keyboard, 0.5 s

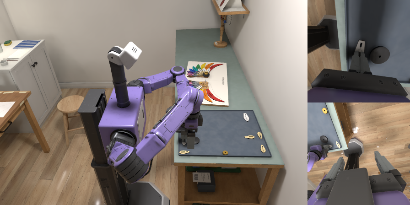R 110 741 742, 0 100 0, -9 0 -100, 94. L 115 1023 1008, 0 100 0, 98 0 -19, 5. Base. Camera 1893, -4 59 81, 100 6 0

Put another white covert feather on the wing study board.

L> d10 r48 w22 x5
